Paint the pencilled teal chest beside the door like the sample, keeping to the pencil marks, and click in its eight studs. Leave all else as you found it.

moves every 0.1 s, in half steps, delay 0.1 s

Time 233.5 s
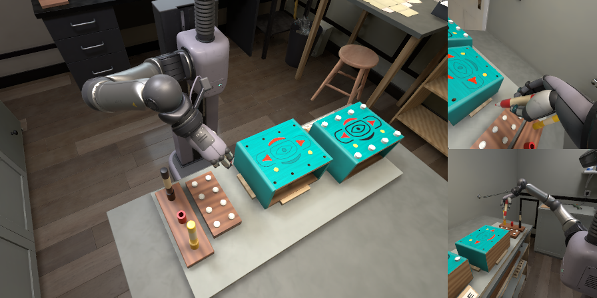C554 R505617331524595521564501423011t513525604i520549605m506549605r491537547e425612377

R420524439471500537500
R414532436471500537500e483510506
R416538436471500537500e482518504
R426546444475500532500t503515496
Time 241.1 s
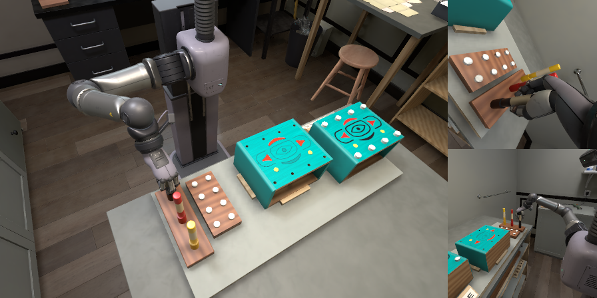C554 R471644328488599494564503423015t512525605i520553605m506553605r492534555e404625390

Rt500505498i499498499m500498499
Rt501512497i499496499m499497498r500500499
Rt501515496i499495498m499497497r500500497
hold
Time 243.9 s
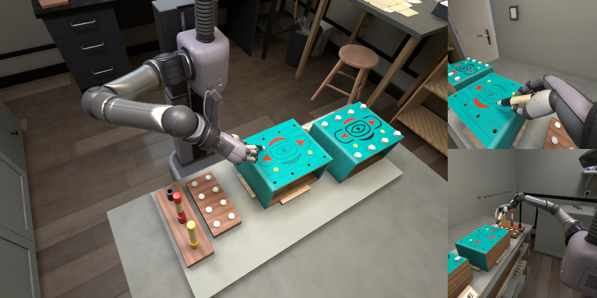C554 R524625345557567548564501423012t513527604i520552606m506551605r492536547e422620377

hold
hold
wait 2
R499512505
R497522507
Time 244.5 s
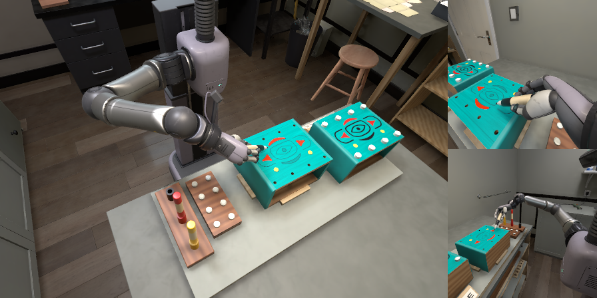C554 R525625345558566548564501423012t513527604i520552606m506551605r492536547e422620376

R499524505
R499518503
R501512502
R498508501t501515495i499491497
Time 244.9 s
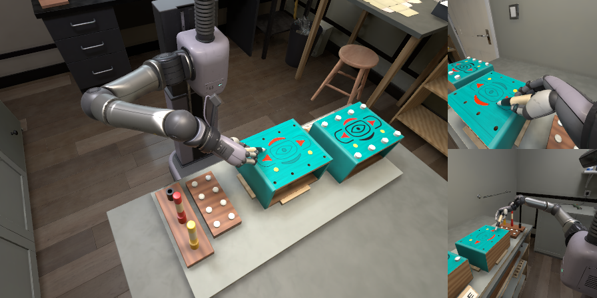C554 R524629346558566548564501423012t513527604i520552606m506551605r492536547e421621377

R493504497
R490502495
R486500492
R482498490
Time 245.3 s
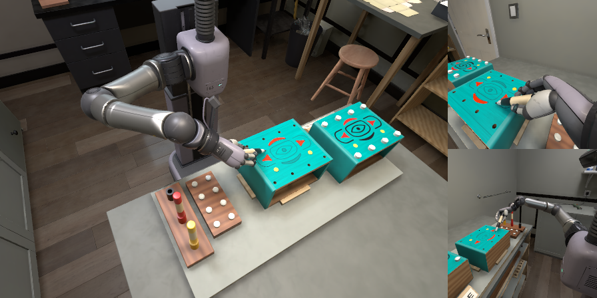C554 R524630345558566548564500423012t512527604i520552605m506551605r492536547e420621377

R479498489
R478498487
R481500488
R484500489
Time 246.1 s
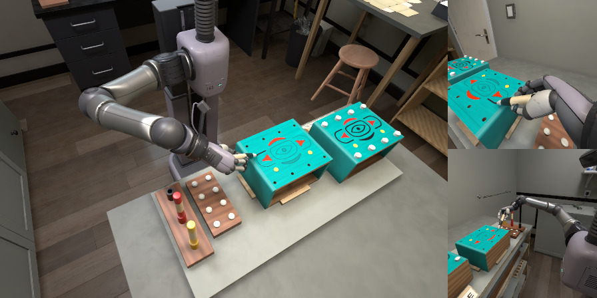C554 R518630341558566548564500423012t512527604i520552605m506551605r492536547e418622378

R501500478
R505500478
R509500480
R514500480
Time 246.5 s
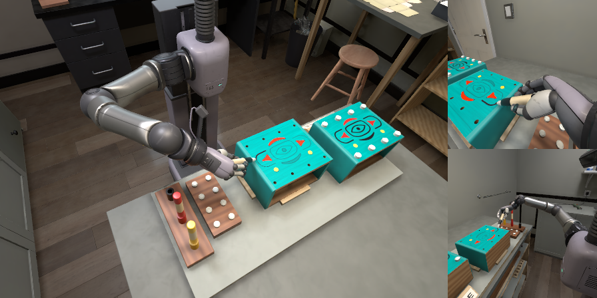C554 R517630337558566548564501423012t512527604i520552605m506551605r492536547e419622377

R516500481
R518500484
R519498486
R522498489
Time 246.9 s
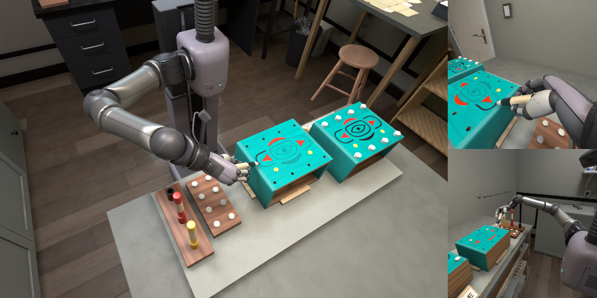C554 R519630334558566549564501423012t512527604i520552605m506551605r492536547e423621376

R524500493
R524500497
R522500501
R522500505
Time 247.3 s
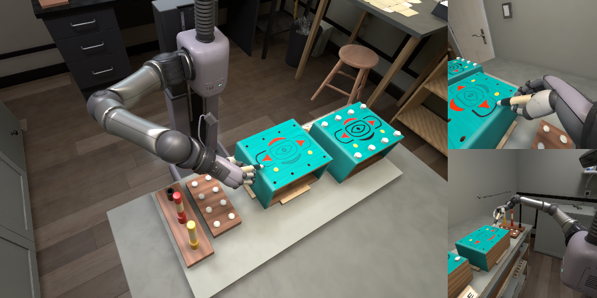C554 R523630332558566548564501423012t512527604i520552605m506551605r492536547e426621374

R522500510e510504494
R523500511
R524500513
R524498516
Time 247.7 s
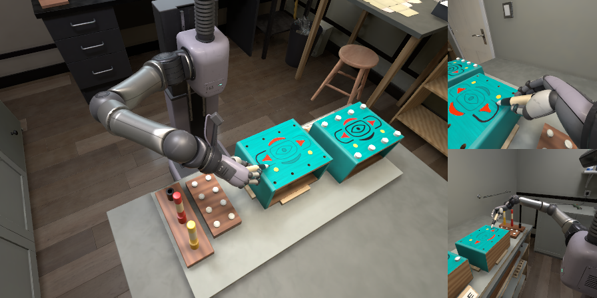C554 R526630333558566548564501423012t512527604i520552605m506551605r492536547e428621373

R523498514
R520498514
R515494509
R511490507
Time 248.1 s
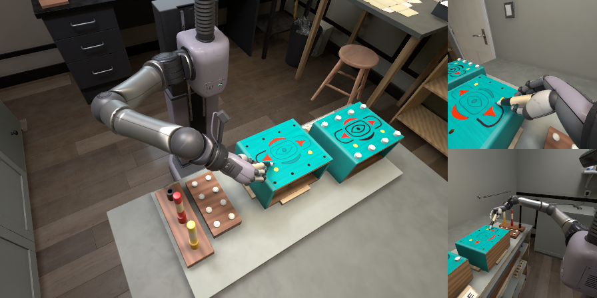C554 R529630335558566548564501423012t512527604i520552605m506551605r492536547e429620372

R518490506
R525490506t503516495m499494498
R529494506
R525494503
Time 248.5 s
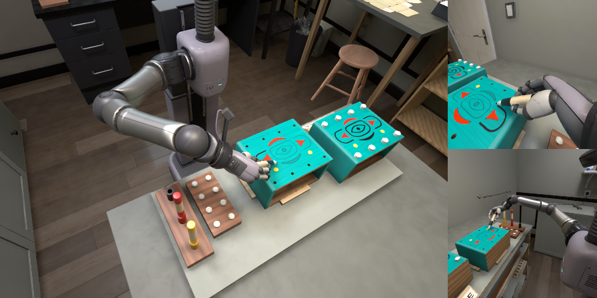C554 R531629335557566548564501423012t512527604i520552605m506551605r492536547e431619372

R518496503
hold
hold
hold
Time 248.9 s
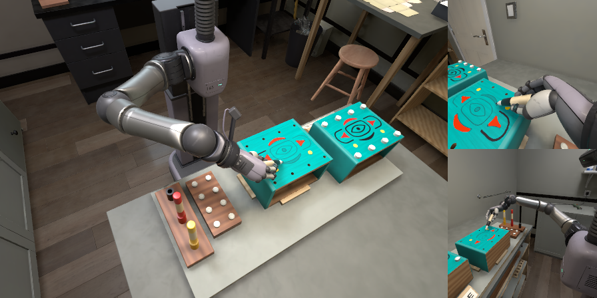C554 R535628335557566548564501423011t513527605i520552605m505551605r492536547e433618371

hold
hold
hold
R500498504
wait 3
R501504502
R501508502
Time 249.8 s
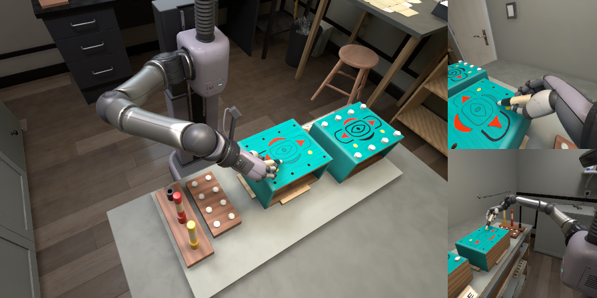C554 R535628336558566548564501423011t513527605i520552605m505551605r492536547e433618371

R500510500
R500508500
R504504500
R510500501t501515495i498491497
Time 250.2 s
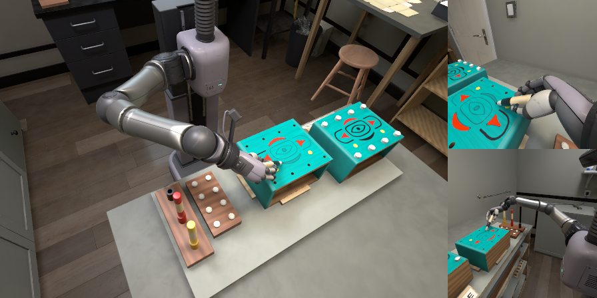C554 R535630335558566548564501423011t513527605i520552605m505551605r492536547e433619371

R517500501
R523500503
R525500503
R528500504
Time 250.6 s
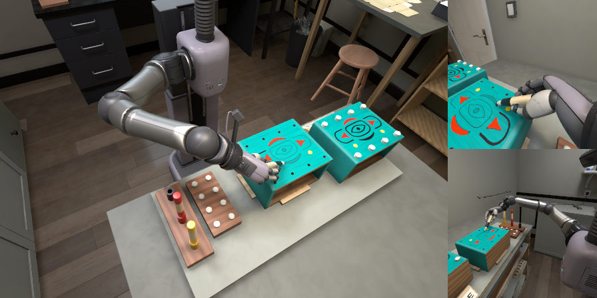C554 R538630335558566548564501423012t513527605i520552605m505550605r492536547e435619371

R527500507
R527500509
R526500512
R526500515
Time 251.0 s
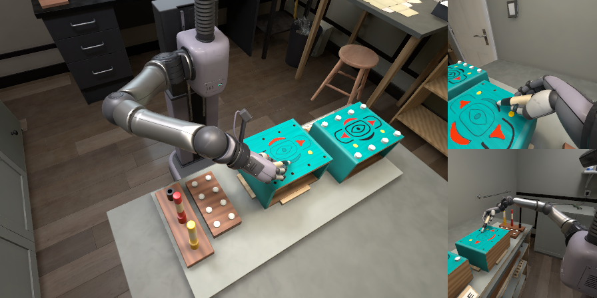C554 R542630336558566548564501423012t513527605i520552605m505550605r492536547e438618370

R525500518
R523500519
R521500520
R520500521e508502498
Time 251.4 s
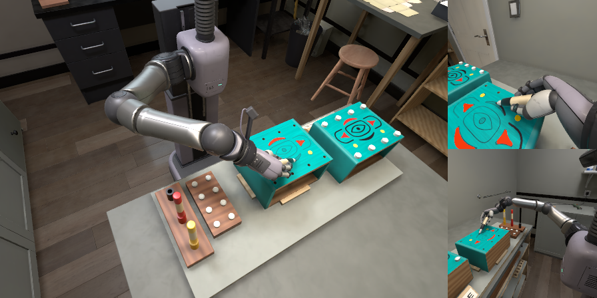C554 R545630338558566548564501423012t513527605i520552605m505550605r492536547e440617369

R519500524
R517500525
R515500524
R511500522
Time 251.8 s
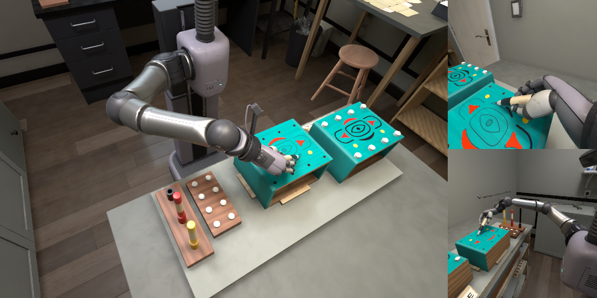C554 R548630342558566548564500423012t513527605i520552605m505550605r492536547e441617369

R506500513
R500498504
R495498496
R492498491
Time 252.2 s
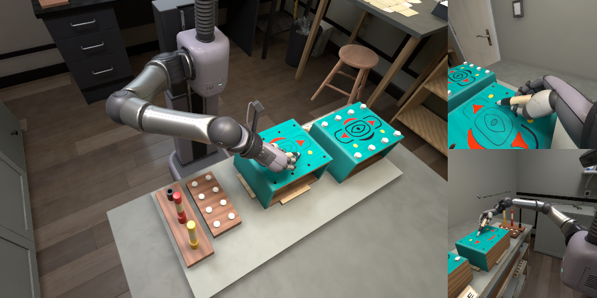C554 R549630343558566548564500423012t513527605i520552605m505550605r491536547e441616369

R488500488
R486500485
R484500486
R482498485
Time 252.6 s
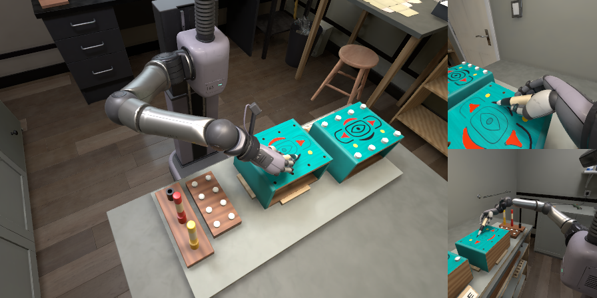C554 R547630341558566548564500423012t513527605i520552605m505550605r491536547e440617369

R480498486
R477498486
R478498487
R478500490
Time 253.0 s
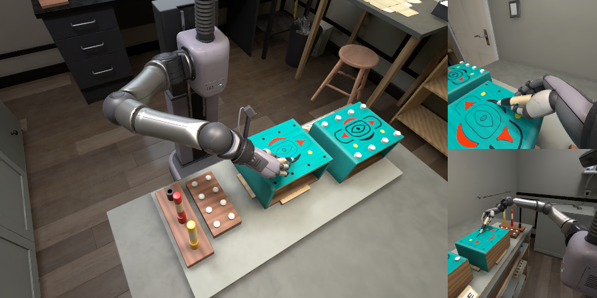C554 R543630338558566548564500423012t513527605i520552605m505550605r492536547e438617370

R478500490t500515495i499490496
R476500491
R475498494
R475498494
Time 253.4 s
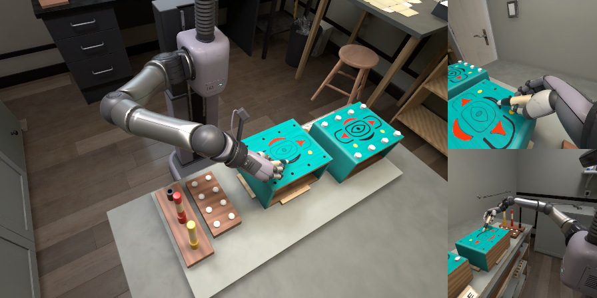C554 R539630336558566548564501423011t512527605i521551605m505551605r491536547e436618370

R476498496
R480498498
R496498500
R511500503
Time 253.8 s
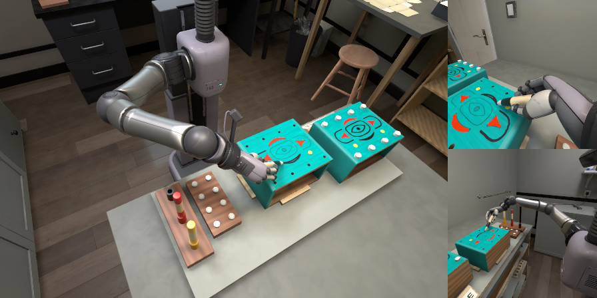C554 R536630335558566548564501423011t512527605i521551605m505551605r491536547e433619371

R524500504
R527500507
R531500509
R532500511e521504492
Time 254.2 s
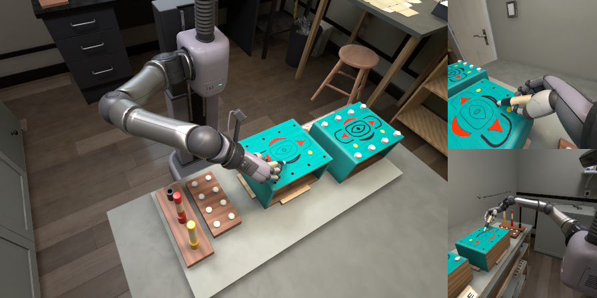C554 R539630336558566548564501423011t512527605i521551605m505550605r491536547e435618371

R534500514e524500493
R534500517
R531498521
R529498524t502515495i497491497
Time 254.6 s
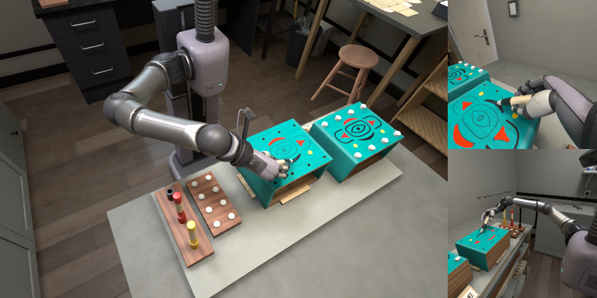C554 R544630338558566548564501423011t512527605i521551605m505551605r491536547e439618369

R527500528
R522500524
R510500513
R496500498
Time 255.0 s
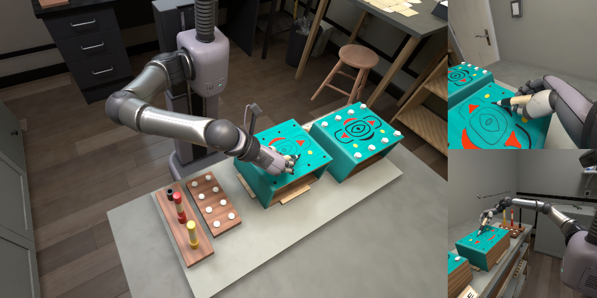C554 R547630341558566548564501423011t512527605i520552605m505550605r491536547e440616369

R484500486
R476500480
R471498480
R471498483
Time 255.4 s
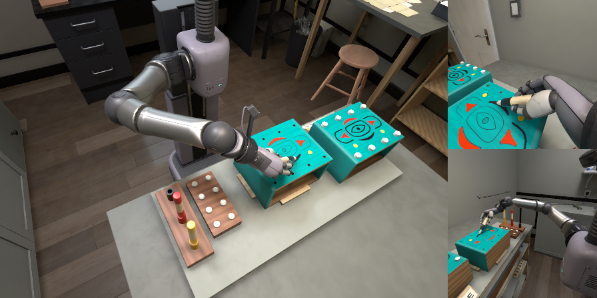C554 R545630339558566548564501423012t512527605i520552605m505550605r491536547e440617369

R470498486
R471498487
R471498492
R475498494
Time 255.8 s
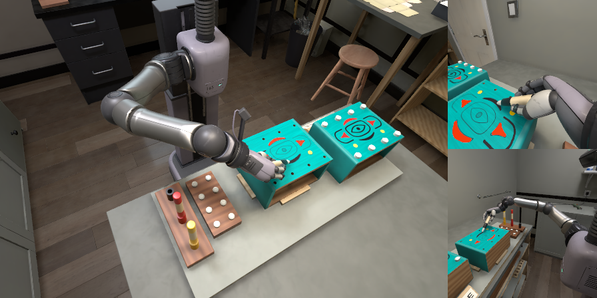C554 R540630336558566548564501423012t512527605i520552605m505550605r491536547e437618370

R484494500
R496490505
R508490516
R519490528e503502498
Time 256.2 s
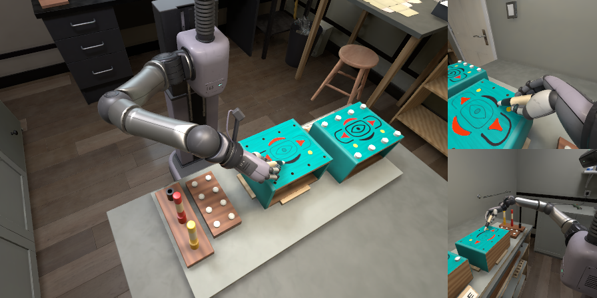C554 R537629336558566548564501423012t512527605i519552605m505551605r492536547e435618371

R523492533e500502500
R520494532e500500500
R515496524e503494501
hold
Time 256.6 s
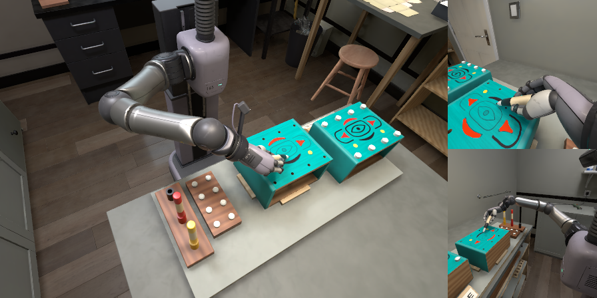C554 R541628340558566548564501423012t512527605i519552605m505551605r492536547e435618371

hold
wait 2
R501504502
R503508501
R503510501
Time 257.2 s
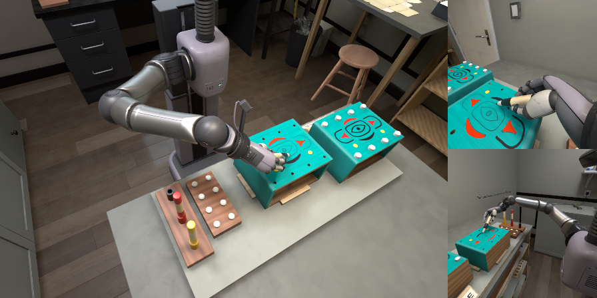C554 R541628341558566548564501423012t512527605i519552605m505551605r492536547e435617371

R501508502
R505504504
R510502508
R517500513
